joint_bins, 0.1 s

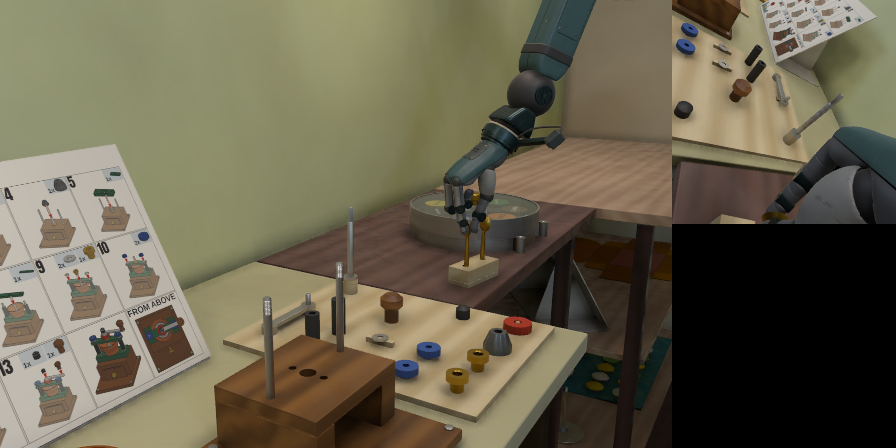R joints -45 61 97 -15 0, 467 436 959, 0 0 -100, 70 71 0, 0, tips 15 37 124, 16 53 126, 6 43 67. Torso joints 864. Base. Camera 160 1484 1250, 45 -86 -26, -89 -46 -1

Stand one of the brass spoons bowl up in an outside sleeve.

128 127 129 128 128 0 128 128 128 128 128 128 128 128 127 128 128 128 128
